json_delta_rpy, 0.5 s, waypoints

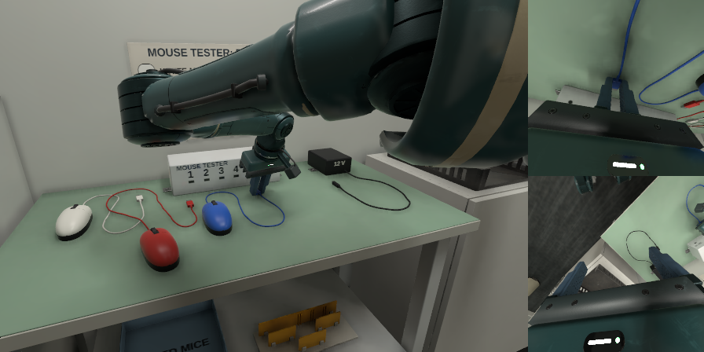R 415 31 362, 0 0 -100, 0 100 0, 110. L 498 444 16, 33 26 -91, -64 77 0, 14. Base. Camera -203 303 327, 92 16 -36, 17 -98 0

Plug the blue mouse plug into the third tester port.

{"right": {"position": {"x": 0.2, "y": 0.0, "z": 0.0}}, "left": {"position": {"x": -19.9, "y": 47.6, "z": 40.1}, "rotation": {"roll": -0.1, "pitch": -0.2, "yaw": -6.2}, "grip": 0.00}, "base": {"forward": -0.5, "left": -0.3, "turn_left": 0.0}}
